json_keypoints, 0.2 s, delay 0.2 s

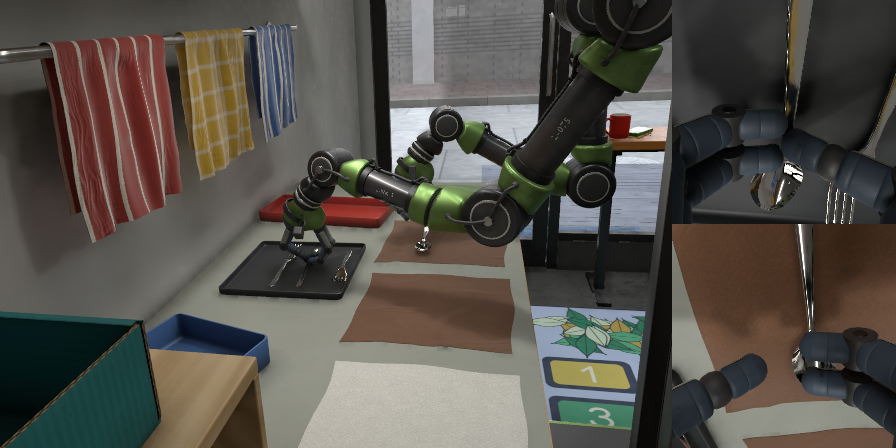R 442 -161 58, 0 13 -99, -100 1 0, 18, tips 0 -18 130, 12 17 131, -12 17 131. L 655 4 17, 1 -16 -99, 100 2 0, 0, tips 0 7 129, 12 -7 131, -12 -7 131. Base. Camera 301 1139 515, 23 -91 -33, -97 -23 -6
{"right": {"points": [442.3, -176.5, 176.9, 461.2, -160.9, 57.9, 423.2, -160.5, 58.0], "thumb": [0.0, -18.2, 129.7], "index": [11.5, 16.9, 130.8], "middle": [-11.5, 17.0, 130.8]}, "left": {"points": [654.8, 23.1, 135.8, 665.4, 4.5, 17.3, 645.4, 4.0, 17.3], "thumb": [0.0, 7.3, 129.0], "index": [11.5, -7.0, 130.8], "middle": [-11.5, -7.1, 130.9]}, "base": [0.0, 0.0, 0.000]}

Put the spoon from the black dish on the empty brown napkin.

{"right": {"points": [442.6, -176.6, 176.6, 461.7, -160.9, 57.6, 423.2, -160.5, 57.7], "thumb": [0.0, -17.5, 129.1], "index": [11.5, 17.2, 130.9], "middle": [-11.5, 17.2, 130.8]}, "left": {"points": [654.2, 23.2, 148.0, 664.8, 4.7, 29.5, 644.8, 4.2, 29.5], "thumb": [0.0, 3.9, 127.6], "index": [11.5, -4.0, 129.5], "middle": [-11.5, -4.1, 129.6]}}
